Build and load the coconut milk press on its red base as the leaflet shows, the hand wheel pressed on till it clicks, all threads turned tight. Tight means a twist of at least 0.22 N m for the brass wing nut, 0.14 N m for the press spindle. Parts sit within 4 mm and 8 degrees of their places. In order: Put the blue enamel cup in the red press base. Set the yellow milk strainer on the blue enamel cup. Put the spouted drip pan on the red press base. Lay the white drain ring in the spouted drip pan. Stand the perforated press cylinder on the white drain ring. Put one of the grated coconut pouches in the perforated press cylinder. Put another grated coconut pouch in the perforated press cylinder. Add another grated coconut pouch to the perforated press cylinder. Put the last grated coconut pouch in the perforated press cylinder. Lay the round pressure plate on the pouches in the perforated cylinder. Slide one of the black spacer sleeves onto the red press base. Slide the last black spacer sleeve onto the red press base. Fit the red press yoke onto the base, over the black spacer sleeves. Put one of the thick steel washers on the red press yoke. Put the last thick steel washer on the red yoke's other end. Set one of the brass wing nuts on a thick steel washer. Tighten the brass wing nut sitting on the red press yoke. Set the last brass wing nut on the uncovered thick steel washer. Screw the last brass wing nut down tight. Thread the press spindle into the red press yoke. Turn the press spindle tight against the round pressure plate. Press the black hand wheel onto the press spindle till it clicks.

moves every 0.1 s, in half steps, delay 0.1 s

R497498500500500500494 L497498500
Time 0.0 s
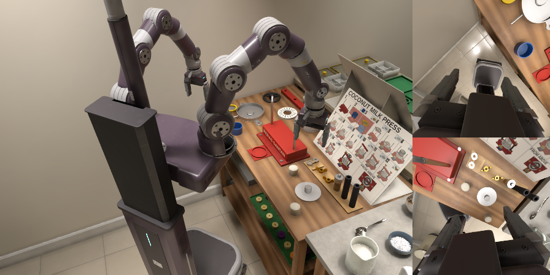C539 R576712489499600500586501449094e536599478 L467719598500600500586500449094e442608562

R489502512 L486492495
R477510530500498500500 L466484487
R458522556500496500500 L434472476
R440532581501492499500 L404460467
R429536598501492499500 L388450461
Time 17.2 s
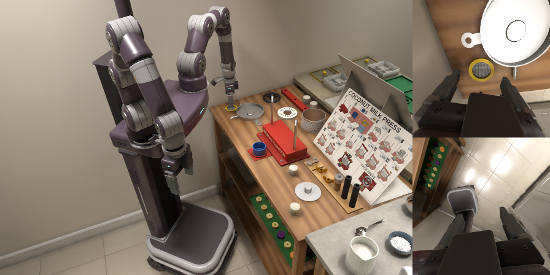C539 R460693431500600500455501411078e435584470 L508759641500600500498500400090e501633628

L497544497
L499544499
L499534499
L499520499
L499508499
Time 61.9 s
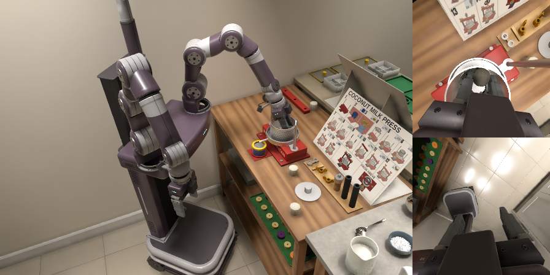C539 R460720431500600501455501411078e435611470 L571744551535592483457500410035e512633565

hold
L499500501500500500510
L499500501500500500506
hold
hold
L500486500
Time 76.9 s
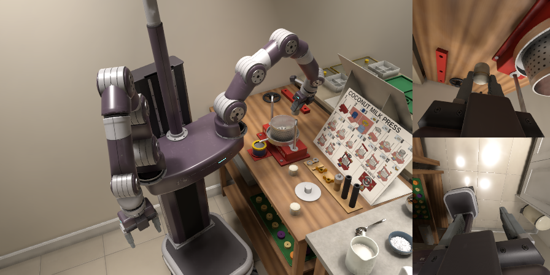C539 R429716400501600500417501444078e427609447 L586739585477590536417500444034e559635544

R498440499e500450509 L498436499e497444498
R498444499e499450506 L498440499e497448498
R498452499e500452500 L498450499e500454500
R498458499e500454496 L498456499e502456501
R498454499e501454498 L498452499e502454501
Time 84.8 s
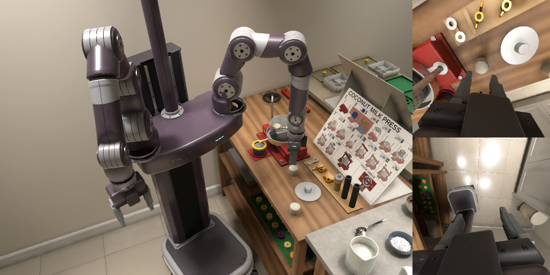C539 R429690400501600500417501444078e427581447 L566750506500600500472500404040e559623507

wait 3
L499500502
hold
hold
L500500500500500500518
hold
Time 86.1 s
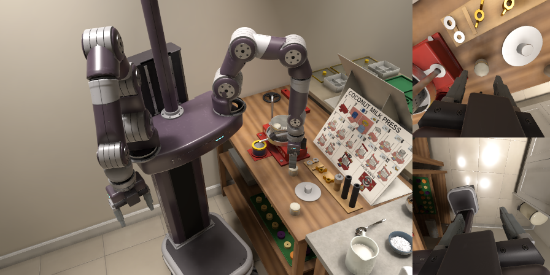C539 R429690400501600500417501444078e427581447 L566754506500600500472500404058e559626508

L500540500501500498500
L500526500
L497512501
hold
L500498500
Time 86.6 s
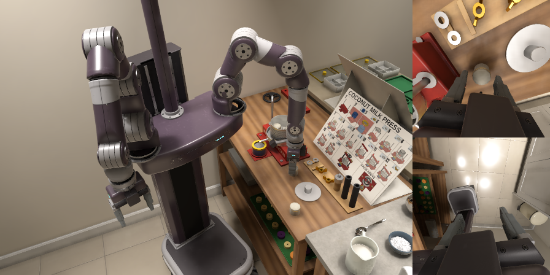C539 R429690400501600500417501444078e427581447 L566762506500600500472500404058e557636508

hold
hold
hold
L499498502500500500473
hold
hold
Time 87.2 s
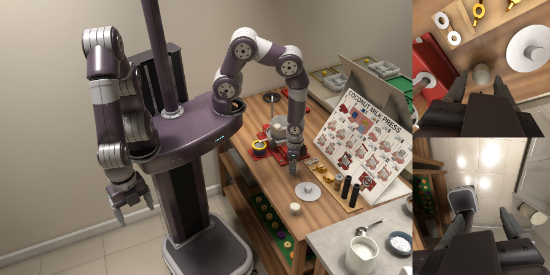C539 R429690400501600500417501444078e427581447 L567762506500600500472500404053e556635508

hold
L498494499
L498474499500498500500
L500446500500494500496
Re500502500 L499410502500490500500e492414502
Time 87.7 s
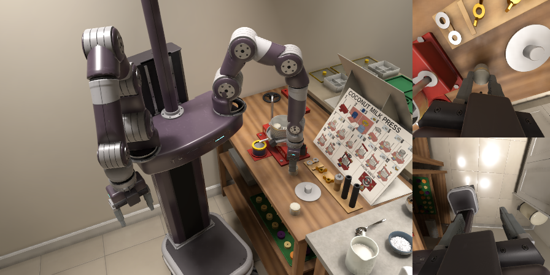C539 R429690400500600500417501444078e427581447 L567760506500600500473500404035e556633508

L497384501500484500500
L497370501499482502500
L499368502501480503500
L508370511501474503500
L523380524501468503500
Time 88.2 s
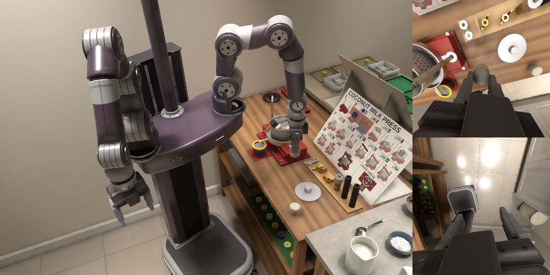C539 R429690400500600500417501444078e427581447 L567731506501600500486500401034e546607510

L550404546499456502500
L574436569501446503500
L588476585501442503500
L584506600502438501500
L551520613503432499500
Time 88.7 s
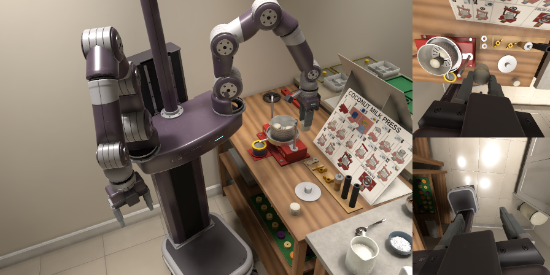C539 R429690400501600500417501444078e427581447 L581710519499600499526500403034e541596518

L509524619504428497500
L461522616504432497500
L426520605503438499500
L409516594503442499500
L412518579502450501500
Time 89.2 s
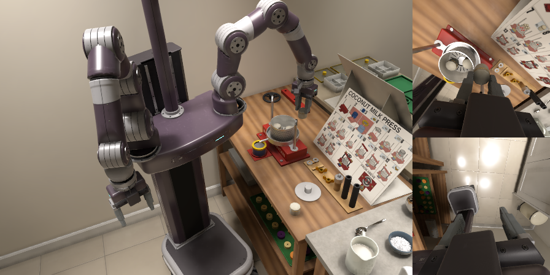C539 R429690400501600500417501444078e427581447 L580716548500600499576499435034e544601533

L438526555502466501500
L468530528502482501500
L488522509
hold
hold
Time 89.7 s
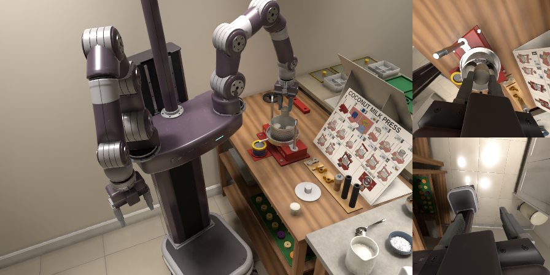C539 R429690400501600500417501444078e427581447 L567722560500600500590500456034e540603542

hold
L497506496
L498514495502500501500
L498514495
L499510497
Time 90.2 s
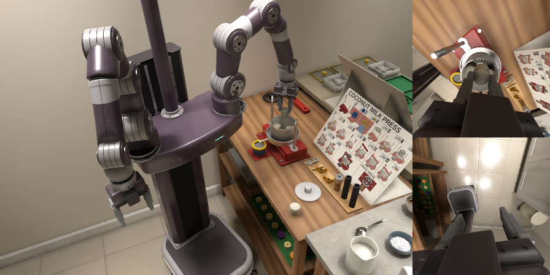C539 R429690400501600500417501444078e427581447 L567724560500600500590500457034e541604542

L498508499
L498510499
L498526499
L499544502
L501556503
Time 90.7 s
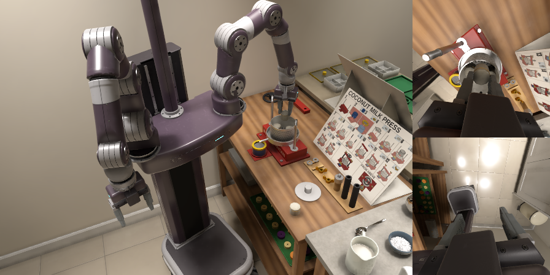C539 R429690400501600500417501444078e427581447 L567728560500600501590501457034e543607543

L501556503
L502542501
L500524500
hold
hold
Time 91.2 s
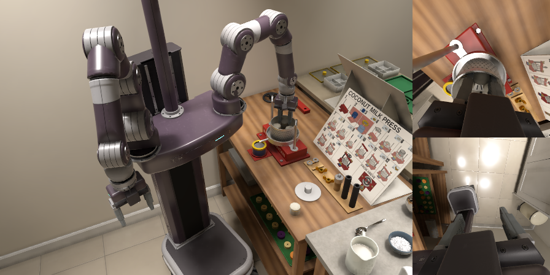C539 R429690400501600500417501444078e427581447 L567741560499600501590501457034e549617547

L498498499
hold
L498498499500500500510
L500498500500500500506
hold
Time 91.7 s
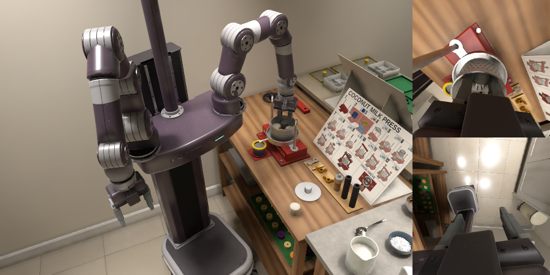C539 R429690400501600500417501444078e427581447 L567741560500600501590501457045e549617547

hold
L498494499
L498476499
L498452499
L498418499500504500500
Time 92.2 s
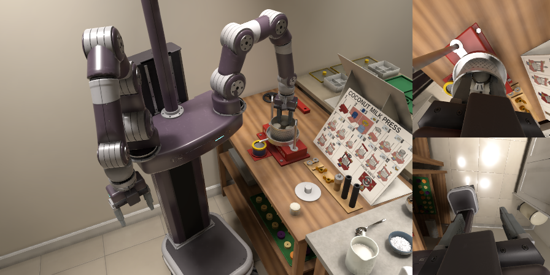C539 R429690400501600500417501444078e427581447 L567739560500600501590501457040e548616547

L499392497500508500500
L497376496500512500500e436422455
L496376491499518502500
L496388466499530502500
Re500502500 L495414435499540502500e454442447
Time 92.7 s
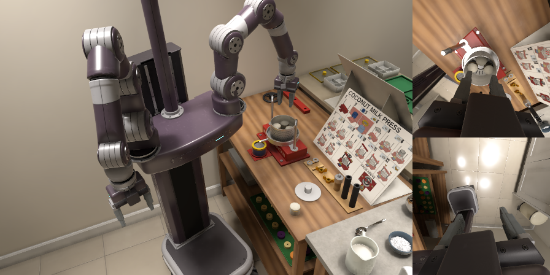C539 R429690400500600500417500444078e427581447 L567712560501600501586500449040e534597537

Re500504500 L492466407499548502500e483460456
L491516389498550503500
L490548382496550503500
L490558382497548501500
L489560384497546501500
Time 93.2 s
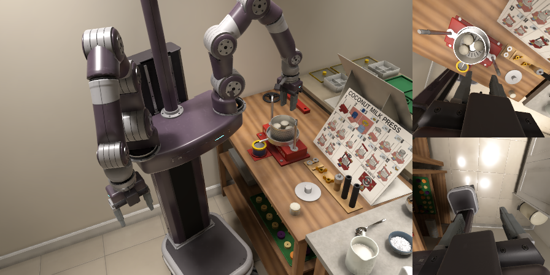C539 R429690400501600500417501444078e427582447 L565706536500600502559501419040e530590525

L488560386497546501500
L486560385496546500500
L489562384496546500500
L489560384496546500500
L489560384496546500500
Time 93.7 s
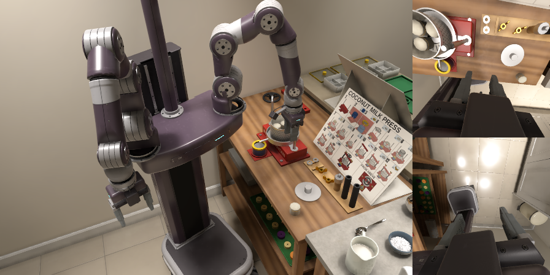C539 R429690400501600500417501444078e427582447 L563722507500600502521502402040e541599510

L486560385496546500500
L486562385497546501500
L489560384497548501500
L489560384496546500500
L487558388496544500500
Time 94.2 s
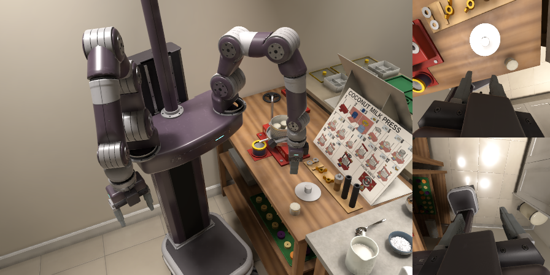C539 R429690400501600500417501444078e427582448 L560738477499600502480502402040e546613486

L488554395497542501500
L490542419497534501500
L493528446496522500500
L495514472497512498500
hold
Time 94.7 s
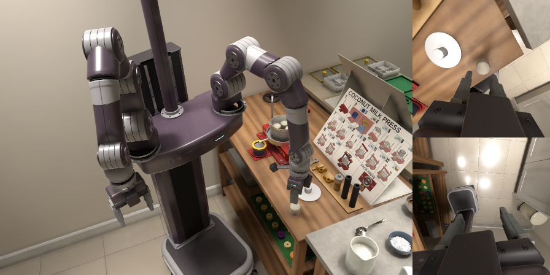C539 R429690400501600500417501444078e427582447 L558751454499600501450501413040e544627470

hold
hold
hold
hold
L499498502500500500518
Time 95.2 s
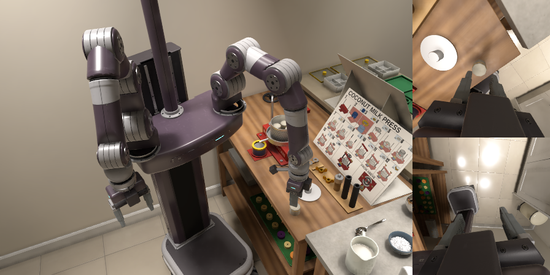C539 R429690400501600500417501444078e427582447 L558751453500600500448500415040e544627469

hold
hold
hold
L501508503
L503522506499500502500
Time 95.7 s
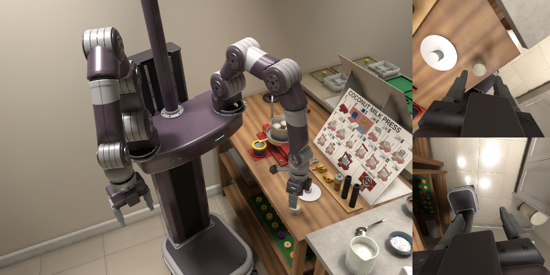C539 R429690400501600500417501444078e427582447 L558751453500600500448501415058e544627469

L505536507
L506542506
L503538504
L499526502
L499514502
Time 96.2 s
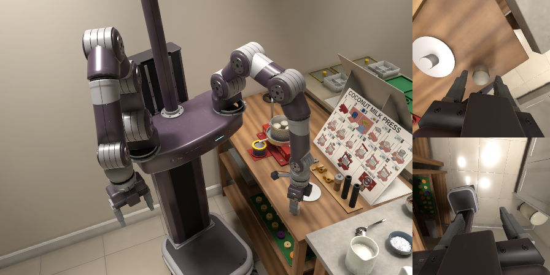C539 R429690400501600500417501444078e427582447 L559761454499600500448500415058e547635468

L499504502
hold
hold
L499498502500500500473
hold
hold
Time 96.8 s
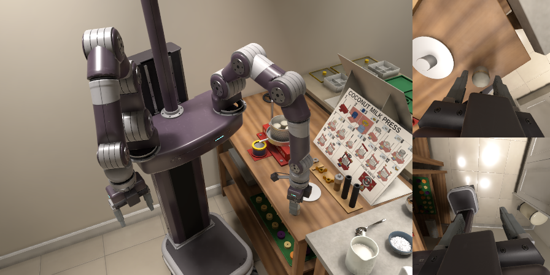C539 R429690400501600500417501444078e427582447 L559762454499600500448500415041e547637467

hold
L501490507500496500500
L505472516498492499500
L512452536498484499496
L521436565500472500500
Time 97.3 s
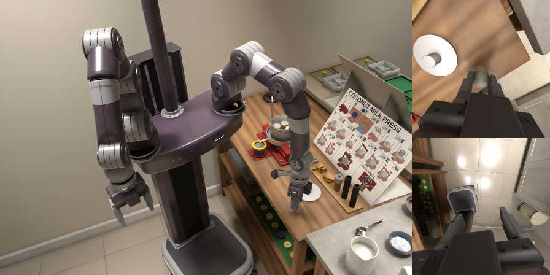C539 R429690400501600500417501444078e427582447 L560759456500600499452499413035e547635469

L528426586502462501500
L530422594502456501500
L531422597502456501500
L531422597502456501500
L528422598503456499500
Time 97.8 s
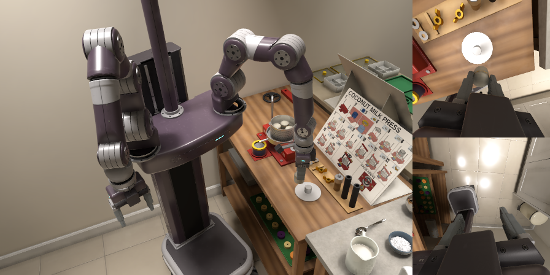C539 R429690400501600500417501444078e427582447 L567739478500600498485498401034e550617487

L523420598503456499500e471438580
L516420598503456502500
L508418601503454502500
L499418600503454502500
L490420600502454501500
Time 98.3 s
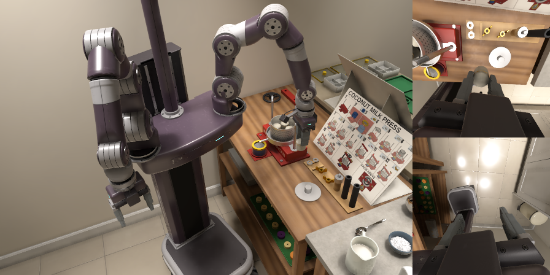C539 R429690400501600500417501444078e427582448 L572718503500600498525498403034e543600508

L482422598502456501500
Re500502500 L475420598503456502500e442446539
L471420598503456502500
L471424598503454502500
L470444600503452502500
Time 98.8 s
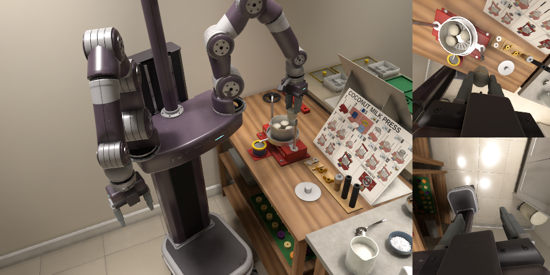C539 R429690400501600500417501444078e427582448 L567698528501600498561498420034e526586520

L468474603503446504500
L474524584503450504500
L486578550503462502500
L496610519503476502500
L502618505503484499500
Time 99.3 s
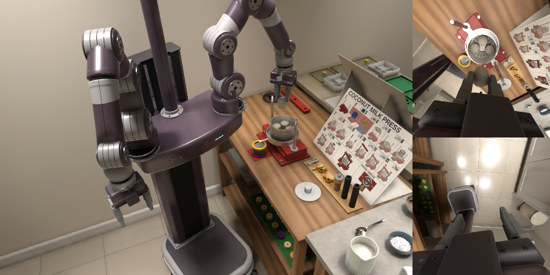C539 R429690400501600500417501444078e427582448 L561703548500600499587500450034e525586528

L500600500501488498500
L498572499
L498540499
L498516499
hold
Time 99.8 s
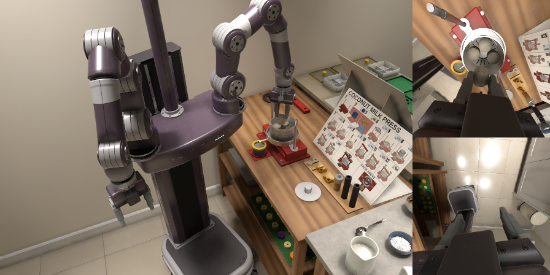C539 R429690400501600500417501444078e427582448 L561723548500600500590500456034e540599537

hold
hold
L500506500
L500514500
L500514500
L502508501
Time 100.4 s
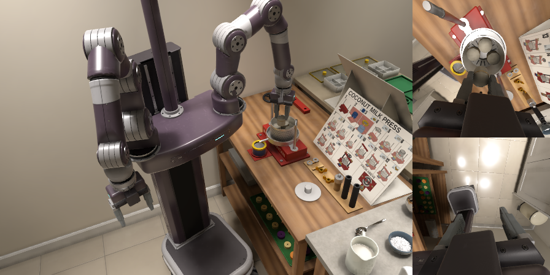C539 R429690400501600500417501444078e427582448 L561725548500600499590500456034e542601537

L500508500
L498512499
L498526499
L498542499
L499556497
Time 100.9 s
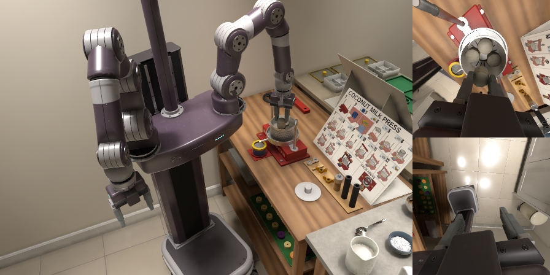C539 R429690400501600500417501444078e427582448 L561729548500600500590500456034e544604539

L499556497
L499540497
L498522499
hold
L498500499
